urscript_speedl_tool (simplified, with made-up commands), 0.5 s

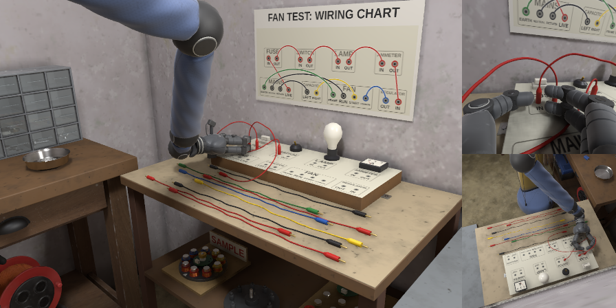R 31 426 1413, 83 11 55, 56 0 -83, 17, tips 0 -20 158, 15 18 160, -15 21 160. Base. Camera 496, -1 32 95, 100 4 0

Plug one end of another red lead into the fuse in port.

speedl(in_tool([0.104, 0.018, -0.122, 0.15, -0.33, 0.29]), a=5)
rq_move(200)
set_thumb([0.000, -0.016, -0.001])
set_index([0.000, 0.015, 0.000])
set_middle([0.000, 0.016, 0.001])
set_base([0.000, 0.000, 0.000])
